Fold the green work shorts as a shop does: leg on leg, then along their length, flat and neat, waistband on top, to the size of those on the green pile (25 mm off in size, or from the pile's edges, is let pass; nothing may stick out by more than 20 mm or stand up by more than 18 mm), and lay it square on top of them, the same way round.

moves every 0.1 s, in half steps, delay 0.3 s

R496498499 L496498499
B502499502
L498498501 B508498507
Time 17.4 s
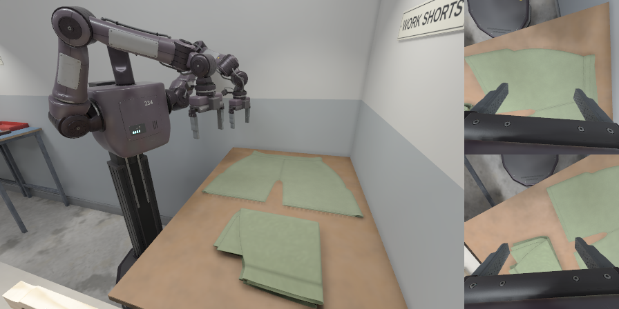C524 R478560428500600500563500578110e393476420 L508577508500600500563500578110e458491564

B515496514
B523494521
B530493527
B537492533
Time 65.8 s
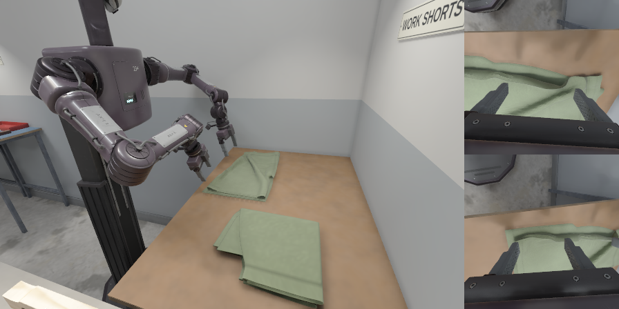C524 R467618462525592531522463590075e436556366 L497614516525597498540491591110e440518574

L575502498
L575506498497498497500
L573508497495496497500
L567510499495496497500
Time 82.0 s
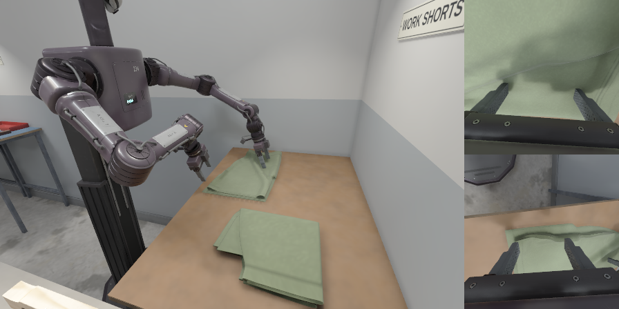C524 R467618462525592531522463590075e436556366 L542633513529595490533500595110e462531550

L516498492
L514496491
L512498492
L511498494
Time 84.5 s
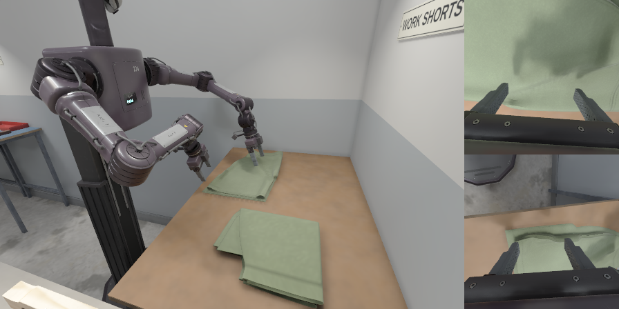C524 R467618462525592531522463590075e436556366 L529622497529595488538500593110e460527555

L442510465500504500500
L440514465500504500500
L442516467500504500500
L446518470500504500500
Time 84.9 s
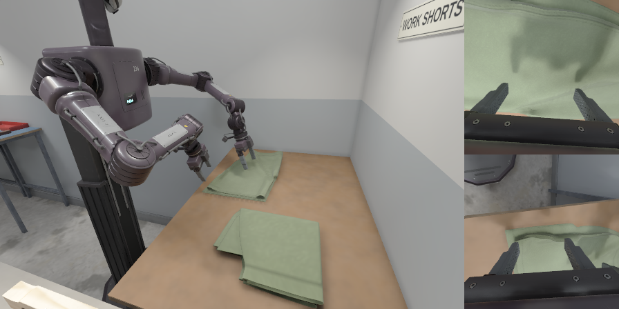C524 R467618462525592531522463590075e436556366 L517623490529595487540500592110e459527556

L455518473500504500500
L465516478500504500500e507508489
Re506494500 L480514485
L489512493500502500500
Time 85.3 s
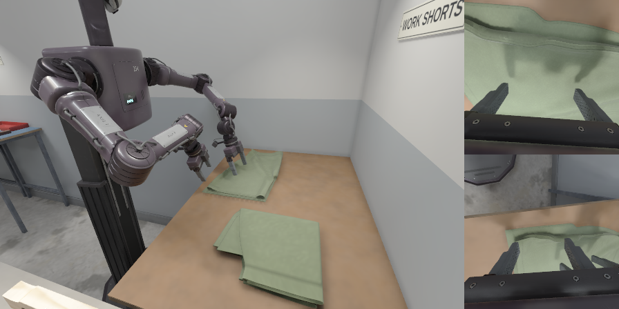C524 R467618462525592531522463590075e436556366 L504627483528595487543500590110e458531556

L492512496
L495512497
L495510497
L495508497
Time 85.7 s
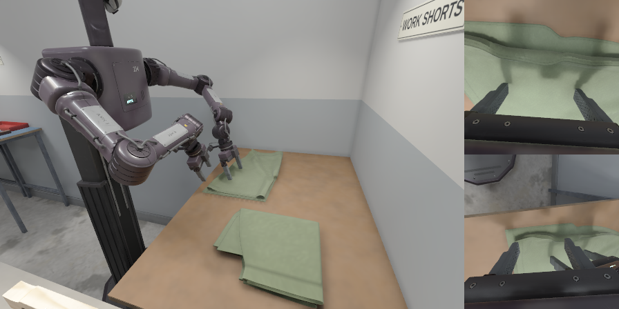C524 R467618462525592531522463590075e436555366 L499630480528595486545500589110e459532555

hold
L495500497
L491500497
L489500497
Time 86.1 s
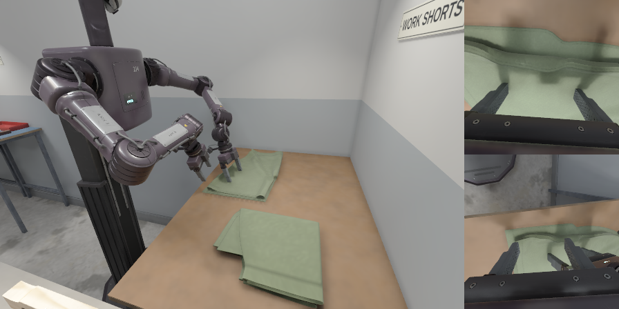C524 R467618462525592531522463590075e436555366 L499633479528595486545500589110e459533554

L489498497
L487498498
L489498499
L491498499
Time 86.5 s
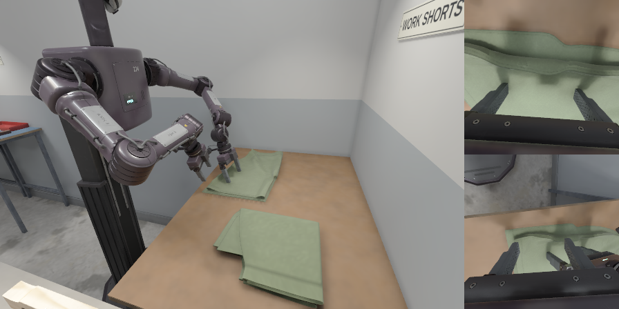C524 R467618462525592531522463590075e436555366 L498633479528595486545500589110e458534554

hold
hold
hold
L497500499
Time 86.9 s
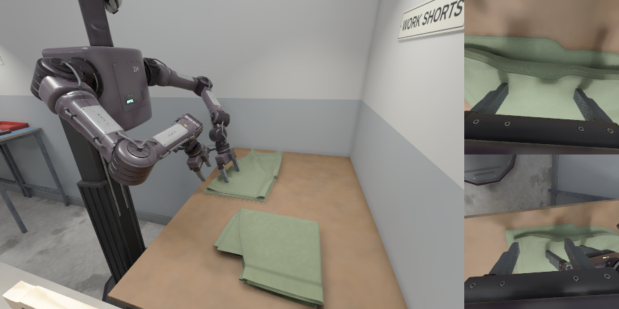C524 R467618462525592531522463590075e436555366 L496633479528595486545500589110e458534555

hold
L497500499
hold
L494500500
L491500499
L489500499
L489498499
L489498499
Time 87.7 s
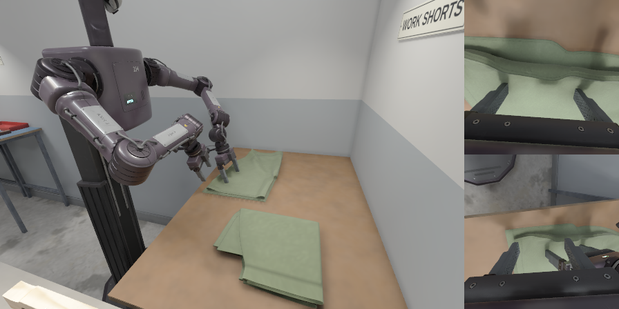C524 R467618462525592531522463590075e436555366 L495633479528595486545500589110e458534555

L491500499
L493500498
hold
hold
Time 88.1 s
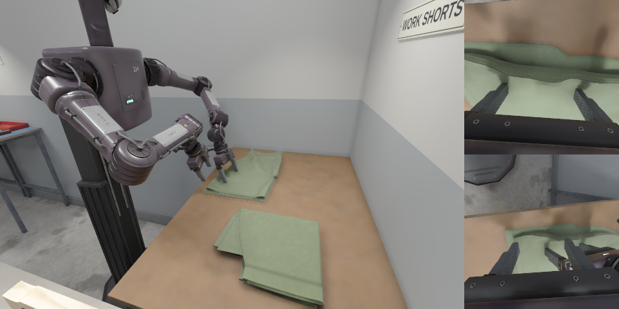C524 R467618462525592531522463590075e436555366 L494633479528595486545500589110e457534556

hold
R515490476497498499500 L497492499
R533480453495496497500 L497484499499500498500
R539478447495496497500 L499482498499500496500
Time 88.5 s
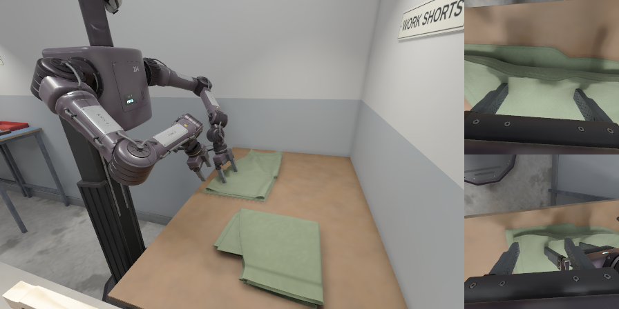C524 R467618462525592531522463590075e436555366 L493633479528595486545500589110e457534556

R538480449495498497500 L499484498498500494500
R535480453494498496500 L499488498496500493500
R532480456494496496500 L498492501494500489500
R530482458495496497500 L496492501493500485500
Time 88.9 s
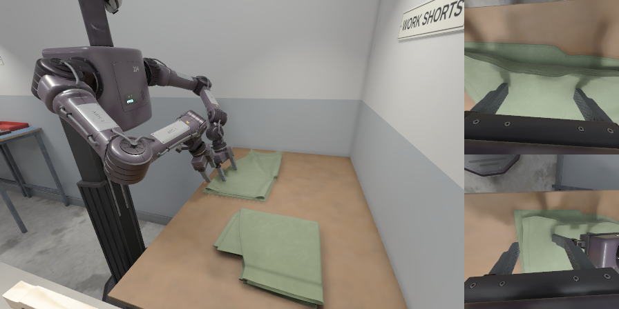C524 R474614453526592528519466592075e436552362 L493631479529594485545500589110e456533557

R528482459495498497500 L496492499492502484500
R527484461495498497500 L494494500492502484500
R526484464495496497500e503476484 L492494501490500484500
R524484465494496496500 L492492503490500482500
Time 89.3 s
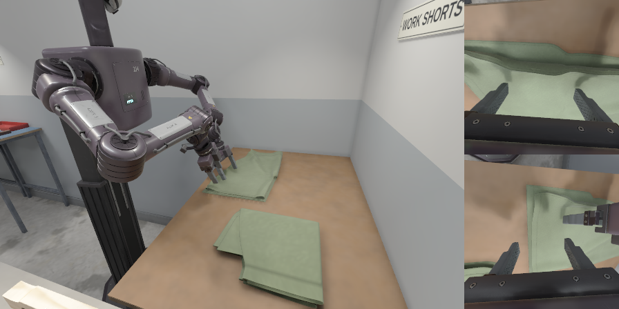C524 R482610443528593525516470594075e436548357 L493629479538591481545500589110e453532561

R523484467494498496500 L491492503492500482500
R518486471495498497500 L489494504492500482500
R518486471495496497500 L489494504490502482500
R516488473495496497500 L491492503490502482500e488500508
